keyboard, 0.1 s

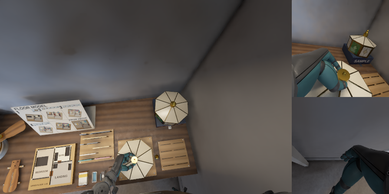R 258 1112 -344, -33 93 18, 84 38 -40, 96, tips 15 -12 123, 21 106 124, 4 106 125, -13 107 122. L -76 808 -91, 75 66 8, 13 -2 -99, 20, tips 15 -22 124, 15 -67 125, 6 -45 62, -11 -43 56. Base. Head -7 69. Camera 1739, 0 93 36, 100 0 0

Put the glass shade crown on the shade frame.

L> x13 thumb -2 12 3 index -2 -11 3
